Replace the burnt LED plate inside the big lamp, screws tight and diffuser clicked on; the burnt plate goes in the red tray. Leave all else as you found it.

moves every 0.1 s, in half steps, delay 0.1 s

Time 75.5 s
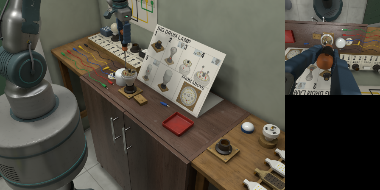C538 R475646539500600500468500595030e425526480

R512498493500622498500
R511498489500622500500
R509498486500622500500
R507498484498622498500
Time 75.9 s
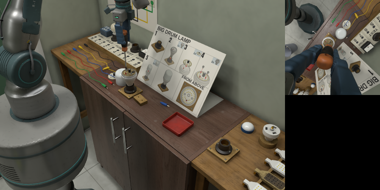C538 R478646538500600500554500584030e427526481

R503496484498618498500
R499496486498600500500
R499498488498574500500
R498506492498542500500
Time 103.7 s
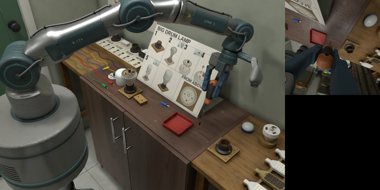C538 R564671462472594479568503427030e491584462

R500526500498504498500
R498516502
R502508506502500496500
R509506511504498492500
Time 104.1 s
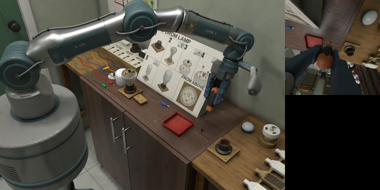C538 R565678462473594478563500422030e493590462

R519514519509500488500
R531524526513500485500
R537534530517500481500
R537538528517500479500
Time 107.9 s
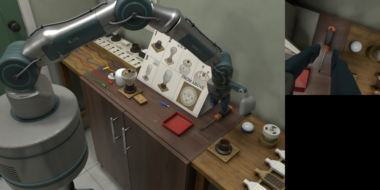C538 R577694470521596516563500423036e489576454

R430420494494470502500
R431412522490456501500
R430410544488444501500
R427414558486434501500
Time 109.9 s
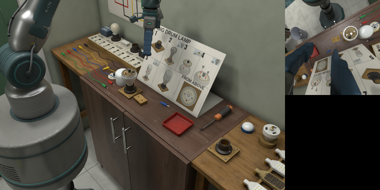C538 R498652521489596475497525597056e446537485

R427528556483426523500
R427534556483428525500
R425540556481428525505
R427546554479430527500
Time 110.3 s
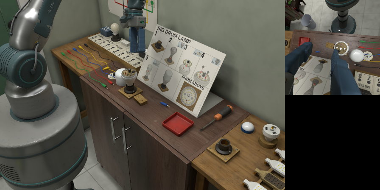C538 R484658533491590456443532576061e442544500

R427552556477430527500
R429558556474432529500
R429566556472434529500
R431574555473436527500
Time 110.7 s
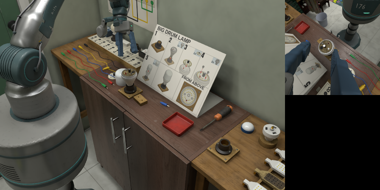C538 R469670545502579439409527531062e435557518

R433584553475440527500
R439590549475444525500
R448592543477452521500
R456588536481462517500
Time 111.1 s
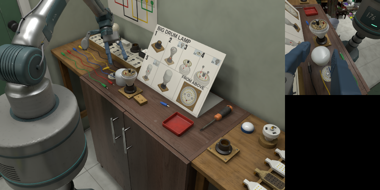C538 R455688557518567428402510486062e425578535

R469570526487472513500
R481548515492482508500
R490524505496490504500
R496510500
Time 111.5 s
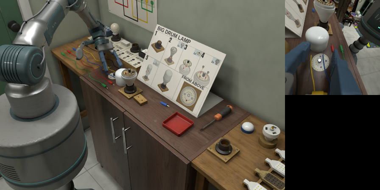C538 R449702562526561425406500467062e417596543

hold
hold
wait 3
R504496496
hold
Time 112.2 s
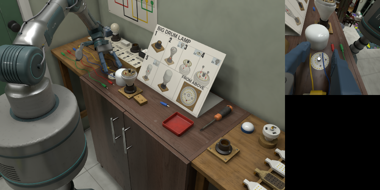C538 R449703562527561425406500466062e417598543

hold
hold
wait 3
R504500498502500500494
R510500501502500500475
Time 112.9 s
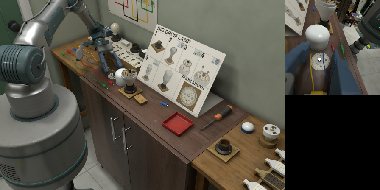C538 R449702562527561426406500466062e417598543

R520502503
R524506505500500500465
R524512505
R520516503
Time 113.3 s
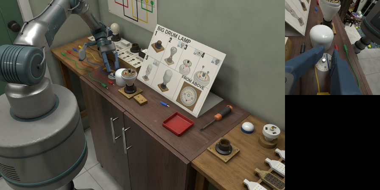C538 R453704564526562426406500467025e419600543

R512520501
R504520498
R500516498
R502508498
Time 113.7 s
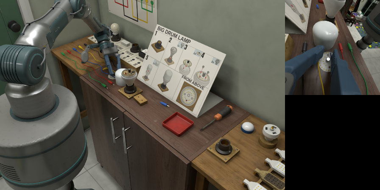C538 R455708564526561426406500467025e420605544

R502504498
R502500498
hold
R502496498500500500483
hold
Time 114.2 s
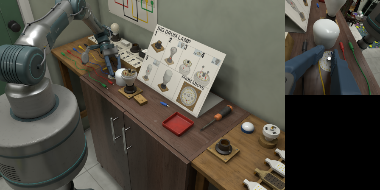C538 R456709565526562426406500466025e421607544

hold
hold
hold
hold
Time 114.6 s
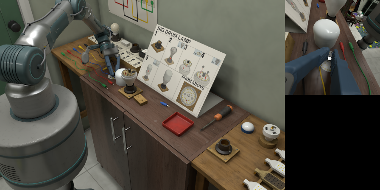C538 R456709565526561426406500466010e421607544

R500498498500500500497
R500498498500500500497
R500498496500500500497
hold
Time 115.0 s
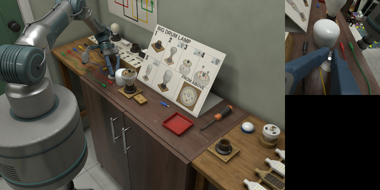C538 R456709565526561426406500466010e421607544

hold
R498490496
R496480494
R487462483
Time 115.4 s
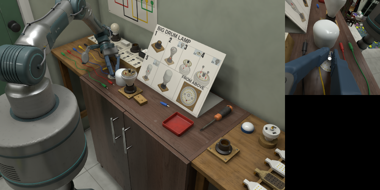C538 R456708564526561426406500466010e421606544

R476446469500498500500
R460428454502496500500
R451416441500494500500
R445410433500494500500
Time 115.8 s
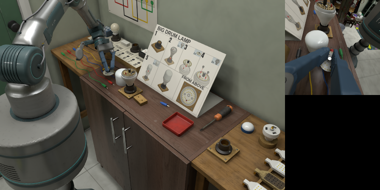C538 R450697557528562427407501464010e418591542

R448410427500494502500
R458414426498492502500
R476422431498488500500
R507444448498484500500
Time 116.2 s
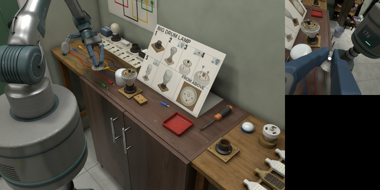C538 R440679543533562429409500458010e410567533

R540468470498482502500
R574502500498484502500
R595530525498486500500
R600548541498490500500
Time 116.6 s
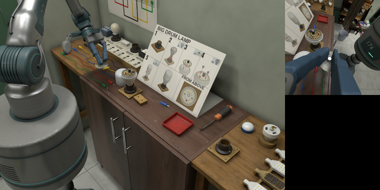C538 R450676539541562433415499447010e411558528

R594554547500492500500
R576550540502492498500
R556542531
R533528518
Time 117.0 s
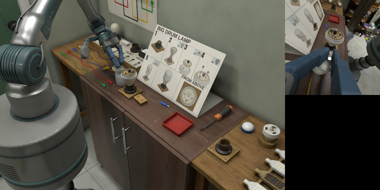C538 R468687548545561435418499443010e421572533

R518516509
R506506502500498500500
hold
hold
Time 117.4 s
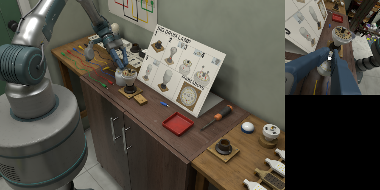C538 R471690551545561435418499442010e423577535

hold
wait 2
R500500498500500498500
R500504498
R500506498
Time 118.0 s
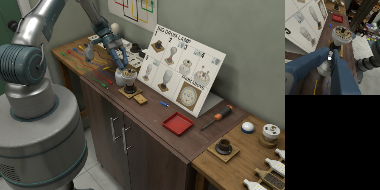C538 R471690551546561435418500442010e423577535

R500506498498500500500
R500506496
R500508498500500500500
R500508498
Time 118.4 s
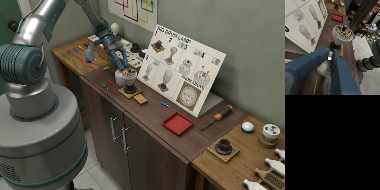C538 R471692551546560435418499442010e423579536

R500498498
hold
hold
hold
hold
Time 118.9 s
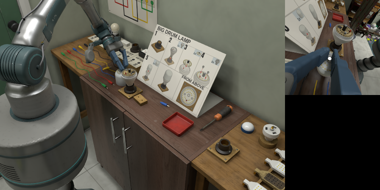C538 R471692551546560435418500442010e423580536

hold
R500496498
R500496498500500500507
hold
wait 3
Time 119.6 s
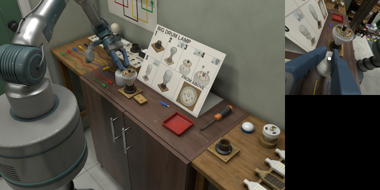C538 R471692551546560435418500442017e423580536

R498496496
R496492496
R496488496
R498482496
R500468492498500498500
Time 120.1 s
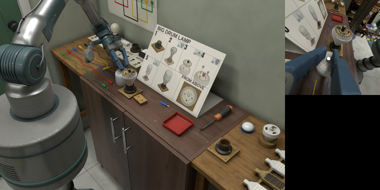C538 R471691551546560435418500442017e423578536

R501452484492500494515
R500436468485498489500
R498428452477498483540
R499432434467498476526
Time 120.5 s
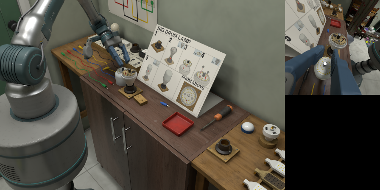C538 R471680546550553431419500441037e421572533

R500446424461496472531
R500468424459496472500
R499488434463496474508
R498502452473498481500
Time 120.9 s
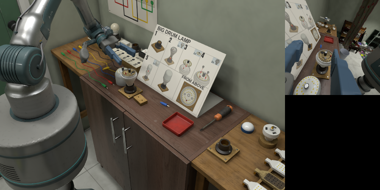C538 R471671533558528424420500439077e420573535

R498508468483500487500
R499504482492500494500
hold
hold
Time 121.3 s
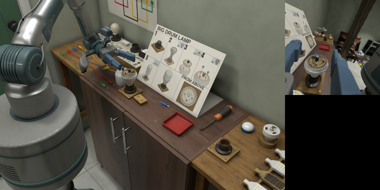C538 R471673526561511422421500438080e420581538

hold
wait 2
R500500498
hold
hold
